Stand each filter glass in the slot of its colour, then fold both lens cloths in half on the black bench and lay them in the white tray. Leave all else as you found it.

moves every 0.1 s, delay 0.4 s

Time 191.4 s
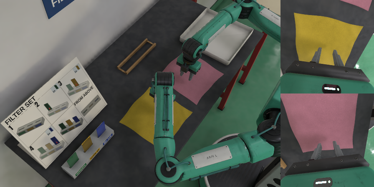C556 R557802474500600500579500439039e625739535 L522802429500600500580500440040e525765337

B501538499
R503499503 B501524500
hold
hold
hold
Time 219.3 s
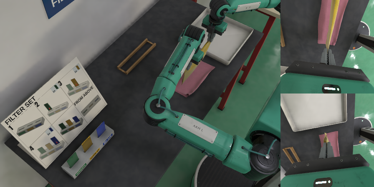C556 R592775519500600500580500439002e682733548 L559775474500600500580500439002e521735394

B500435500
B500435500
B499436499
B499440499
B499445500
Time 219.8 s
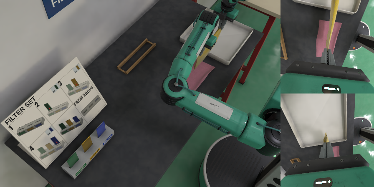C556 R611775544500600500580500439002e702733574 L578775500500600500580500440002e541735420

B499452500
B500460500
B500469500
B500480500
B500491500
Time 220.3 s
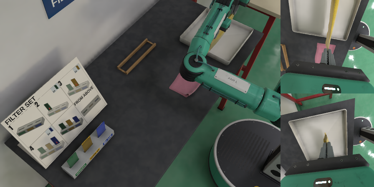C556 R632775571499600500579500439002e721733600 L598775526500600500580500439002e560735445

hold
hold
hold
hold
hold
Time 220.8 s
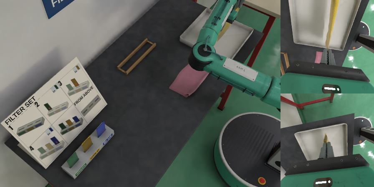C556 R639775580499600500579500439002e727733607 L605775536500600500580500439002e565735453

hold
hold
hold
hold
hold
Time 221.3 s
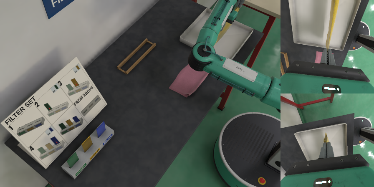C556 R639775580500600500579500439002e727733607 L605775536500600500580500439002e566735453

R498504500 L498504500
R495510502 L495510502
R489519506 L489519506
R484525509 L484526510
R480528513 L479529514
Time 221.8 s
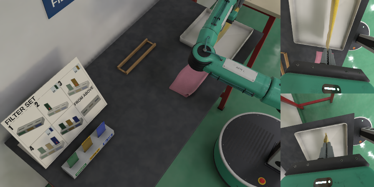C556 R638776580499600500579500439002e727734607 L605776536500600500580500439002e566735453

R477527516 L477527516
R477527516 L477527516
R477528517 L476528517
R476529517 L476530517e505513509
R476530517 L476531517
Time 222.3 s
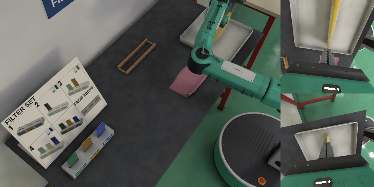C556 R629789587500600500579500439002e720739608 L596789543500600500580499440002e566743455

R477530517 L477530517
R477529516e475510495 L477528517
R481520513 L481519513
R486510509 L486510509
R492504505 L492504506
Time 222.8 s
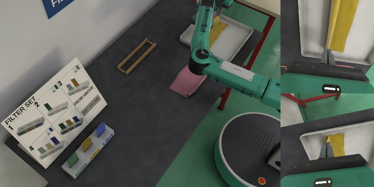C556 R615807597500600500579500439002e709746606 L582807553500600499580499440002e569751461

R495501503 L495502503
R498500501
L500500499
R500499499
hold
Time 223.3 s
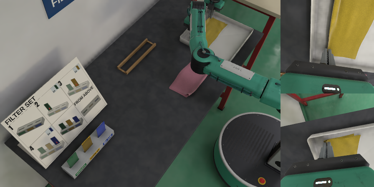C556 R608813602500600500579500439002e702748605 L575813558500600500580500440002e572755465

hold
hold
R499499500500500500515 L499499500501500500516
R498498501 L497498501
R497497501 L496498501
R496496502 L496496502
